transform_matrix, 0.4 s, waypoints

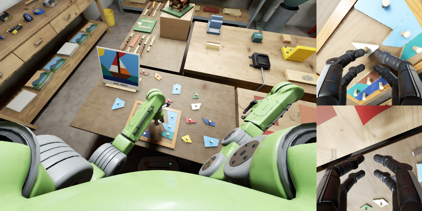R 382 -539 111, 0 0 -100, -81 58 0, 17, tips 18 -17 146, 18 17 147, -18 17 146, -18 -17 146. L 382 12 59, 0 0 -100, -87 -49 0, 18, tips 18 17 147, 18 -17 146, -18 -17 147, -18 17 146. Base. Head 0 62. Camera 97 -2 780, 47 0 -88, 0 -100 0
right matrix: -0.580 -0.815 0.001 0.382 -0.815 0.580 -0.001 -0.539 0.000 -0.002 -1.000 0.111; gripper: 0.017; thumb: 0.018 -0.017 0.146; index: 0.018 0.017 0.147; middle: -0.018 0.017 0.146; ring: -0.018 -0.017 0.146
left matrix: 0.490 -0.872 0.004 0.382 -0.872 -0.490 -0.005 0.012 0.006 -0.001 -1.000 0.059; gripper: 0.018; thumb: 0.018 0.017 0.147; index: 0.018 -0.017 0.146; middle: -0.018 -0.017 0.147; ring: -0.018 0.017 0.146
base: 0.000 0.000 0.000
head: 0.005 1.081

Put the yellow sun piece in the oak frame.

right matrix: -0.580 -0.815 0.001 0.382 -0.815 0.580 -0.001 -0.538 0.000 -0.002 -1.000 0.111; thumb: 0.018 -0.016 0.146; index: 0.018 0.017 0.146; ring: -0.018 -0.016 0.146
left matrix: 0.094 -0.996 -0.001 0.314 -0.996 -0.094 -0.002 -0.095 0.001 0.002 -1.000 0.069; index: 0.018 -0.017 0.147; middle: -0.018 -0.016 0.147
head: 0.007 1.079
